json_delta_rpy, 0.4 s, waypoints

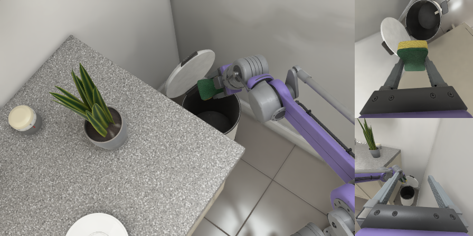R 446 -127 1100, 76 55 -34, 59 -81 0, 80. L 671 165 691, 40 18 -90, -91 22 -36, 52. Camera 273 413 1665, 35 -10 -93, -47 -88 -9

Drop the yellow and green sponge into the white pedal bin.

{"right": {"position": {"x": 0.0, "y": 0.1, "z": 0.0}}, "left": {"position": {"x": 21.0, "y": -10.2, "z": -100.4}, "rotation": {"roll": -4.8, "pitch": -3.3, "yaw": 1.1}, "grip": 0.62}}
